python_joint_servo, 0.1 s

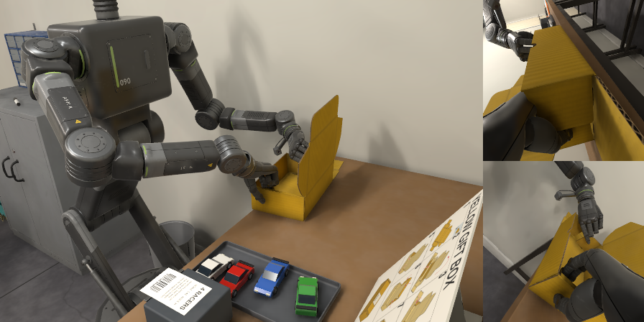R joints 60 21 -84 82 87 -40 -51, 455 62 846, 19 15 -97, -10 99 13, 14, tips 15 35 123, 23 64 125, 7 64 125, -10 43 56, -22 42 51. L joints -1 24 10 89 93 -51 -143, 498 309 849, 91 -2 -42, -4 99 -13, 0, tips 16 -41 124, 16 -53 125, 6 -45 63, -10 -43 56, -22 -42 51. Torso joints 356. Base. Camera 970 -730 1390, -54 73 -41, 82 57 -5
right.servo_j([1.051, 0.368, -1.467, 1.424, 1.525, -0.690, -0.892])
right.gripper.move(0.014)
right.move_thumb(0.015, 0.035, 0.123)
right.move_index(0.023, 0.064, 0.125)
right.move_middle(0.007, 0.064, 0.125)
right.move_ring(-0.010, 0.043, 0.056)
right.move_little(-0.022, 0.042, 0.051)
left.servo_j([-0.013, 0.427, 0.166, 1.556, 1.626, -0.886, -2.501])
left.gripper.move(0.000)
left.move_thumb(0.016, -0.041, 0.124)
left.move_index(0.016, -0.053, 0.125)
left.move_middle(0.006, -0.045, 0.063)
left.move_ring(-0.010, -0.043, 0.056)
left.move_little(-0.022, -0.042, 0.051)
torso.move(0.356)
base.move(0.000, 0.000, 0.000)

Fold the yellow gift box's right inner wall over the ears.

right.servo_j([0.979, 0.394, -1.383, 1.400, 1.675, -0.678, -1.105])
right.gripper.move(0.000)
right.move_thumb(0.017, 0.061, 0.111)
right.move_index(0.022, 0.053, 0.121)
right.move_middle(0.006, 0.048, 0.118)
right.move_little(-0.021, 0.042, 0.051)
left.servo_j([-0.013, 0.423, 0.168, 1.551, 1.634, -0.891, -2.516])
left.move_thumb(0.023, -0.071, 0.110)
left.move_index(0.024, -0.021, 0.106)
left.move_little(-0.021, -0.042, 0.051)
